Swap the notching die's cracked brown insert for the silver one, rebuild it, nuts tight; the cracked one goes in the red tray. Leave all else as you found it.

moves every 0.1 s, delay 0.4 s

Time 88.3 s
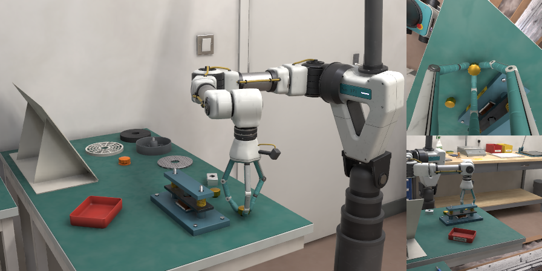C517 R526648558500600500418500443026t500481698i517510699m483509699e504579644

Rt500491500i508504500m492505500
Rt500485501i513507500m487508500
Rt500482501i516509500m484509500
Rt500482501i516509500m484509500
hold
Rm494504500
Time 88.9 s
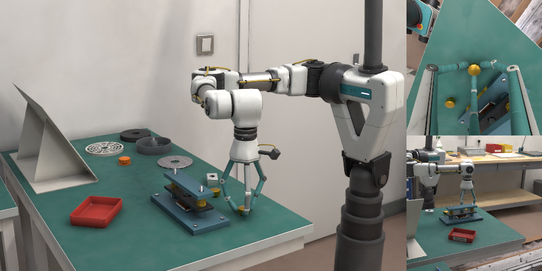C517 R526648558500600500418500443036t500475698i521512699m479512699e504579644

Rt500499500
hold
hold
hold
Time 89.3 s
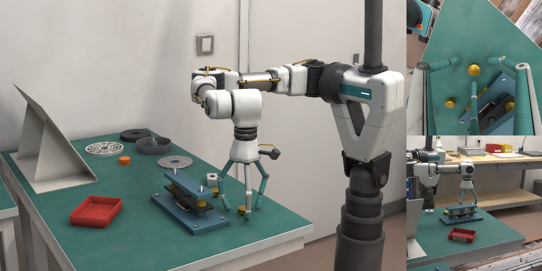C517 R526648558500600500418500443080t500453700i540523699m460523699e504579644

R501494500
R500486500
R495475500500501500500
R487463501
R475455502
R464450503500502500500
R455449503
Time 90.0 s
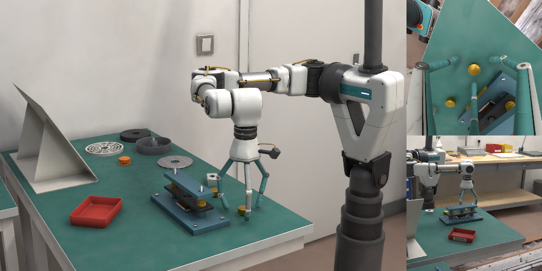C517 R526647558500600500418500443084t500452700i541524699m458524699e504579644

R449450504500502500500
R444454504500502500500
R440459505500503500500
R442470505
